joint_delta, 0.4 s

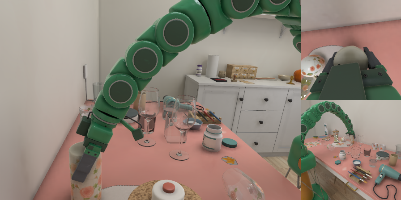R joints 3 18 -6 18 10 11 -4, 872 59 106, 41 3 -91, 8 -100 0, 78. Camera 786 524 413, -15 -95 -28, -99 13 7

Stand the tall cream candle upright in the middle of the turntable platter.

R501498500499499504501490
